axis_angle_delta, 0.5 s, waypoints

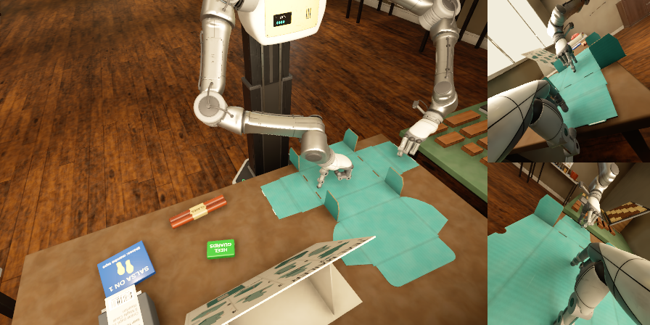R 539 -34 814, 1 1 -100, 9 100 1, 75, tips 8 -13 132, 16 111 135, 7 47 81, -11 43 72. L 538 278 808, 9 -24 -97, -30 92 -26, 21, tips 16 -25 121, 17 -78 123, 6 -47 80, -11 -44 72. Base. Camera 1080 -537 1595, -68 21 -70, 37 93 -8

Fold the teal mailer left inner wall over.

right position: -0.1 -0.2 -1.5; rotation: 0.60 0.78 0.20 0.6; gripper: 6.0; thumb: 0.1 0.7 0.1; index: 0.0 -1.2 0.2; middle: 0.0 0.0 0.0; ring: 0.0 0.0 -0.1
left position: 0.1 -0.1 -0.3; rotation: -0.86 0.51 0.04 0.2; gripper: 2.7; thumb: -0.1 0.6 0.3; index: 0.0 0.0 0.1; middle: 0.0 0.0 0.0; ring: 0.0 0.0 0.0
base: 0.0 0.0 0.0
